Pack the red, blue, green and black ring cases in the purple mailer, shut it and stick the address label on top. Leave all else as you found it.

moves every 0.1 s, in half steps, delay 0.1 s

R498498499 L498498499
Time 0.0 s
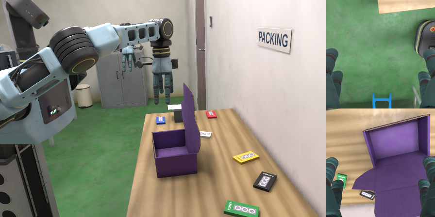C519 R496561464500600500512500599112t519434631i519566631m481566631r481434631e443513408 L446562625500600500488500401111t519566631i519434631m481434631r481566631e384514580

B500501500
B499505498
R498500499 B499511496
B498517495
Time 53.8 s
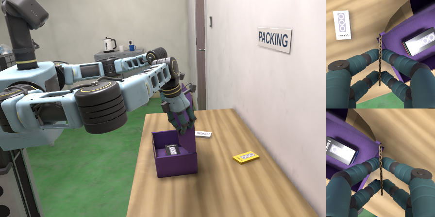C519 R511587450525596514554498416000t519494631i519507631m481508631r481495630e464539373 L504587510527596493466502406000t519506630i519493630m481492631r481506630e430550560

R474504522507568488500 L481504472495432487500
R471508523510566481500 L477508472494434481500
R466514520513560474500 L471514474494438473500
R456524514514548462500 L460524479496452458500
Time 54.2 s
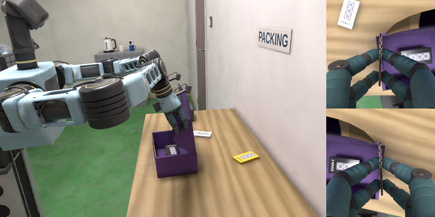C519 R507588454536593506520499402000t519494631i519507631m481508631r481495630e465538377 L501588506535594502502501400000t519506630i519493630m481492631r481506630e430551560

R448536506515532449500 L451534483500468447500
R444546499513516440500 L446544488502486438500
R445552494510502436500 L447550494506498437500
R453552492505494441500 L454550496507506443500
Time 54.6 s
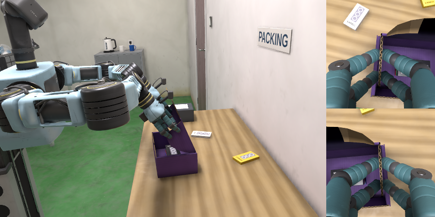C519 R500593455561579503503502400000t519493631i519507631m481508631r481495630e465540377 L495593504560580510519498402000t519507631i519493630m481492631r481506630e426555564

R461548493502492448500e507530513 L460546497509508449500e462530523
R470544493502492454500e509528521 L466542487508510453500e496458511
R474540494501494461500e510524526 L468538470505512460500e547364471
R477534497501494467500e513510536 L474536484505508468500e579286416
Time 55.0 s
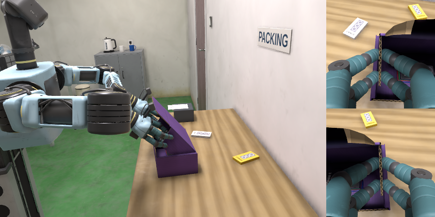C519 R495600454581558507507502400000t519494631i519507631m481508631r481495630e466544378 L489600503580559510514497401000t519505630i519492631m481492631r481506630e420559569

R479530499500494473500e515470564 L479532499509506475500e587258346
R485524497499494478500t500510495i500476487m500478487e513444575 L491522525511500479500t500491495m500522488e568292324
R491512498498496484500e510448559 L499508533i500525487e536364362
Re504468534 Lr500478488
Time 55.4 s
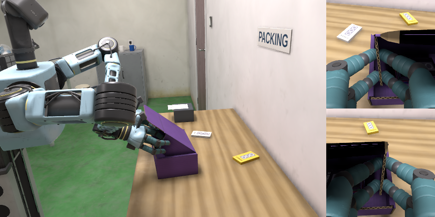C519 R492605453589545510510502401000t519497630i519510631m481507631r481494631e469542386 L486605501589546507509497400000t519504630i519490630m481493631r481506631e433527552

Rt500511494i500476486 Lt500488494r500479488
Lt500487493i500520489
hold
Rt500513493i500479488m500479488
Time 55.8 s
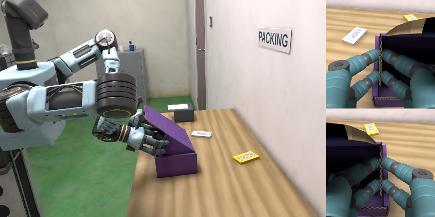C519 R492605453590543510511500401000t519494631i519507630m481507630r481494631e469539390 L487605504589545509510500401000t519506630i519493630m481493631r481506630e434518542

hold
Rt500508497i500488494m500488494r500511495 L498498500t500492497i500511495m500513494r500488495
Rt500501500i500499500m500499500r500501500 Lt500499500i500501500m500501500r500499500
Rt500498500i500502500m500502500r500498500 Lt500502500i500498500m500498500r500502500
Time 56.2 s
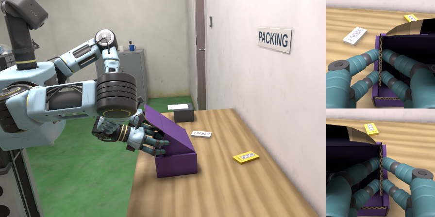C519 R492605453589544510511500401000t519494631i519508630m481508631r481494631e469538390 L487605504589545509510500401000t519507631i519492630m481492631r481506631e434518542

Rt500496500i500504500m500503500r500496500 Lt500504500i500496500m500496500r500504500
Rt500490500i500509500m500508500r500490500 Lt500509499i500491499m500492499r500510499
Rt500486500i500512500m500514500r500487500 Lt500513500i500488500m500488499r500513500
Rt500490500i500509500m500510500 Lt500509500i500491500m500491499
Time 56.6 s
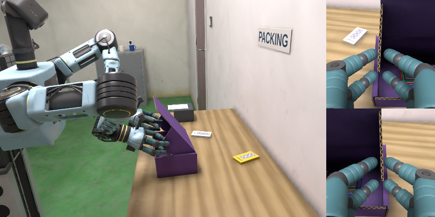C519 R492605453590544510511500401012t519486631i519514631m481514631r481487631e469538390 L487605504589544509511500401011t519514631i519486630m481486631r481513631e434518542

Rm500505500 Lm500495500
Rt500499500
hold
R496490499500500508500
R487470499496500526500
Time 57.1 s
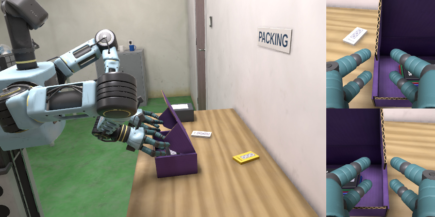C519 R492605453590543510511500401026t519479631i519521631m481521631r481479631e469538390 L487605504589544509511500401025t519521631i519479631m481479631r481521631e434518542

R477446497494500545500 L492486500499500506500
R465422498491502558500 L479462499499498523500e460456532
R449400502492502553500 L464434494491494539500e427444566
R431378512490504535500 L452414487477486551500e408454591
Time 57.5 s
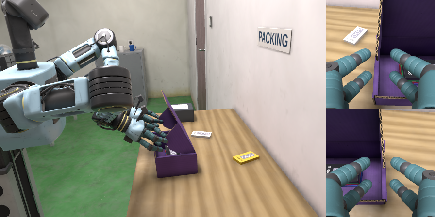C519 R490599452580560507510499400026t519479631i519521631m481521631r481479631e466532384 L486603504587548510511500401025t519521631i519479631m481479631r481521631e432516544

R422364524489504515500 L442404470456474551500e413472586
R421356541 L434406448438454543500e441482555
R441354549501498504500 L435408431427436531500e470484519
R479354550513492511500 L443408423423420524500e486482495
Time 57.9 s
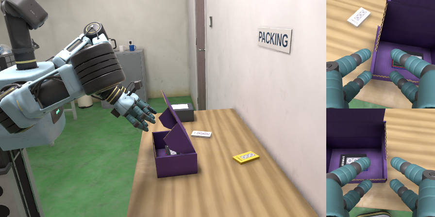C519 R479579456570571503508496400026t519479631i519521631m481521631r481479631e462520384 L477590500571570509526487404025t519521631i519479631m481479631r481521631e419509556

R527364537527484518500 L464402426424410518500e496480482
R578386509537478526500 L497396433426404515500e504480474
R621416480542476529500 L535394440429402514500e516482463
R650452455544476529500 L575396442434404517500e531488448
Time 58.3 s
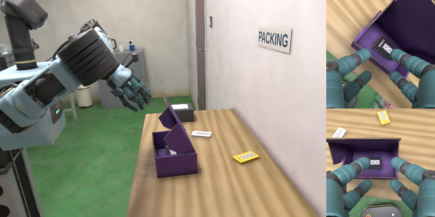C519 R480558463563576515515507401026t519479631i519521631m481521631r481479631e459516379 L471575490558581507566458438025t519521631i519479631m481479631r481521631e418506554

R662490446543478527500 L596406447442412518500
R663530450541478527500 L598424455454426515500
R652566465539480528500 L577446468467446510500
R632600486537480526500 L545468483481468505500
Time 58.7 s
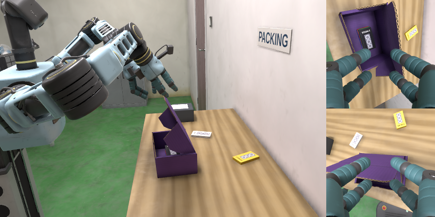C519 R503554457546579540524533409026t519479631i519521631m481521631r481479631e456528364 L484560481546589506589454493025t519521631i519479631m481479631r481521631e423505545

R611624509532482523500
R588642527528484522500e533572537
R569654541525486521500
R553662549523488521500 L499500502
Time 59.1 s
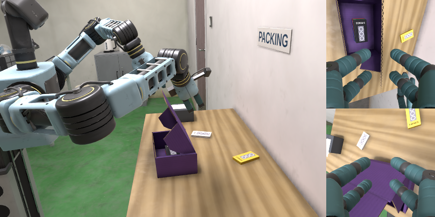C519 R522571457528576559527553420026t519479631i519521631m481521631r481479631e459540365 L490556478543590505590457509025t519521631i519479631m481479631r481521631e426505541

R539666553521490520500
R529668553519490520500
R519660547519490518500
R511642539516492515500
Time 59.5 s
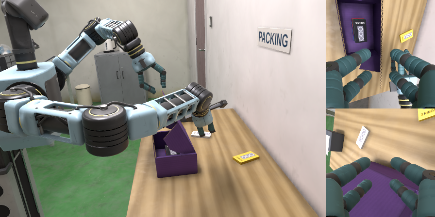C519 R530595465515570570526565429026t519479631i519521631m481521631r481479631e465553375 L490557478543590505590456510025t519521631i519479631m481479631r481521631e426505541

R504610528511494512500
R498568517
R496534509
hold
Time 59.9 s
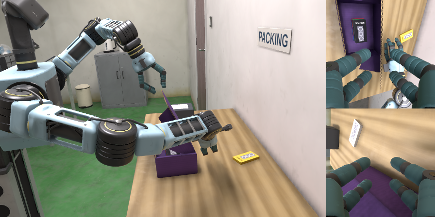C519 R532614470506565575523572435026t519479631i519521631m481521631r481479631e466565385 L490557478543590505590456509025t519521631i519479631m481479631r481521631e426505541

hold
hold
hold
hold
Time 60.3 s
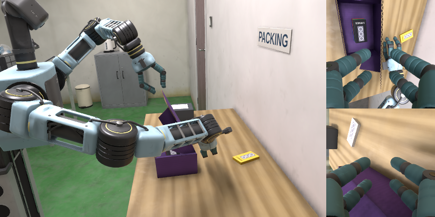C519 R532616470506565575523573435026t519479631i519521631m481521631r481479631e466566386 L490557478543590505590456509025t519521631i519479631m481479631r481521631e426505541

R487506499 L505506503t500496500i500504500m500504500r500496500
R479512499 L510514506r500495500
R473518498500502502500 L512518506t500496500m500504500
R473520498 L509516504t500496500i500504500m500504500r500495500
R477514499 L507514503t500496500m500504500r500495500
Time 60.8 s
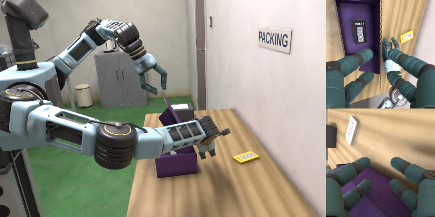C519 R530617470506565575523573435026t519479631i519521631m481521631r481479631e465566384 L491558479543590505590457510018t519517631i519482631m481482631r481517631e426506541

R485508499 L502514501t500496500i500504500m500504500r500495500
L500518502t500496500i500504500m500504500r500495500
L498522500t500496500m500504500r500495500
L492522500500500498500t500496500i500504500m500504500r500495500
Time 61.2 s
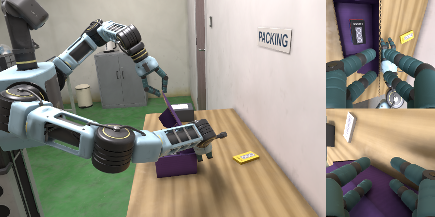C519 R527619470506565575522573435026t519479631i519521631m481521631r481479631e464567382 L493561479543590505590457509009t519512631i519487631m481487631r481512631e427507541

L485522499501500494500t500496500m500504500r500495500
Rm500499500 L481522498t500496500i500504500m500504500r500495500
L477524499501500494500t500501500i500504500m500504500r500501500
L475528500501500494500m500505500
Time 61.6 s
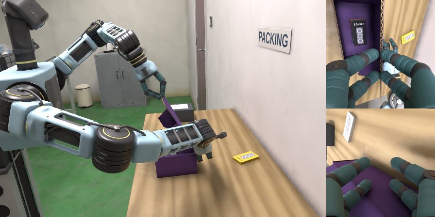C519 R527619470506565575522573435026t519479631i519521631m481521631r481479631e465567382 L491564479545589505589455509000t519506631i519490631m481491631r481506631e427507542

L473534500i500504501m500499500
L471538499t500496499i500505498m500506497r500493498
L471544499t500495498i500505497m500507496r500491497
L475548500i500506497r500493498
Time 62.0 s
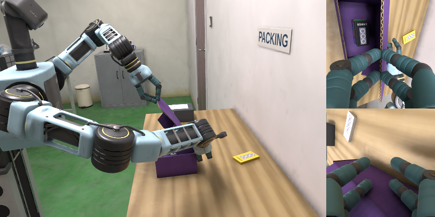C519 R527619470506565575522573435026t519479631i519521631m481521631r481479631e465567383 L487568478548588505587452509000t519507630i519493631m481493631r481506630e426507543

L479556499500500500500t500497499i500507496m500508496e508506498
L484566500501500498500t500498500i500508496m500509496
Rm500501500 L490574500503500493500
L498574500503500487500r500496499
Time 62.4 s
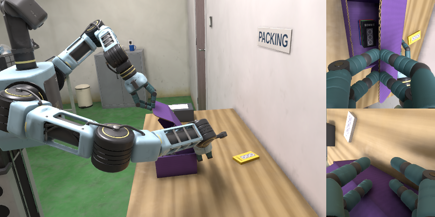C519 R527619470506565576522573435026t519479631i519521631m481521631r481480631e465567383 L482575478548587505587451509000t519505629i519493630m481492630r481504629e427508543

L507574503502500481500i500506497m500508497r500495498
L517570502501500479500
Rr500499501 L526568504503500479500m500508497
L536560504502500481500t500497499i500507498m500509497r500494498
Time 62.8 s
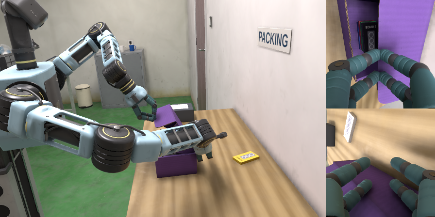C519 R527619470506565575521573435026t519479631i519521631m481522631r481479631e465567383 L483587478556583506582444509000t519505630i519494630m481493630r481504629e430510541

Rm500499500 L538550505501500485500t500496498i500508497m500510496r500493497e523524482
L526530504t500495498i500510496m500512495r500491496
R496496501 L507510503t500494497i500512495m500514494r500489495
R499476502 L496500501501500498500t500493497i500513494m500515493r500488494
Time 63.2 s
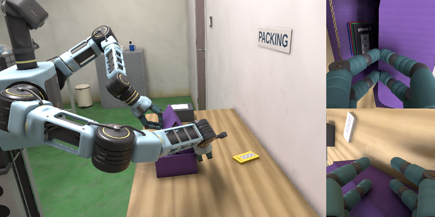C519 R527619470506565575521573435026t519479631i519521631m481521631r481479632e464567382 L489595479562578506577437508000t519505630i519493630m481493631r481504630e433514538

R499452504 Lt500492496i500514493m500516492r500486493
R490422509498500500500r500499500 L494498501t500491496i500515492m500517491r500485492
R476404514494500501500r500500499 Lt500490495i500516491m500518490r500484491
R461396519491502504500 Li500517491m500519490r500483491
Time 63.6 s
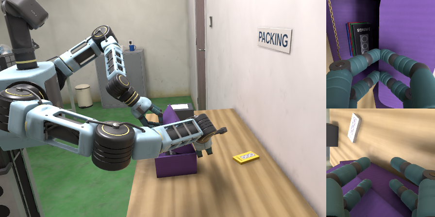C519 R527613470506565575522573435026t519479631i519521631m481521631r481479632e465564381 L489595479563577507577436508000t519505630i519494630m481493631r481504630e433514538

R451394526489502505500 Lt500489494i500518490m500520489r500482490
R443396528489502505500e506432488 Lt500488494i500519489m500521488r500481489
R441398528489502507500 Lt500488493i500520488m500523487r500480488
R444410525489502507500 Lt500487493i500521487m500524486r500479487
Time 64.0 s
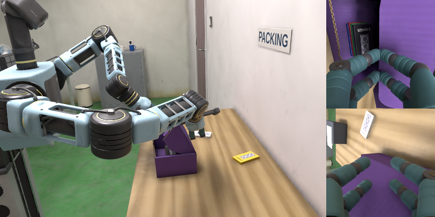C519 R521597474506570572519570431026t519479631i519521631m481521631r481479631e466555378 L489595479563577507577436508000t519505630i519494630m481494631r481504630e433514538

R454424521491500506500 Lt500486493i500522487m500525485r500478487
R469450516 Lt500486492i500523486m500526484r500477486
Lt500485492i500524485m500527483r500476485
Lt500487493i500521487m500523486r500479487
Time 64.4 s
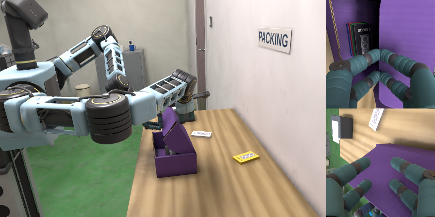C519 R513584477504573568517567427026t519479631i519521631m481521631r481479631e466546378 L489595479563577507577436508000t519504629i519494630m481494631r481504630e433514538

R496496501500500500500 Lt500494496i500512493m500514492r500488493
Lt500501500i500502499m500504498r500498499
Lt500502500i500500499m500502498r500500499
R496500501 Lt500496498i500507496m500509495r500493496
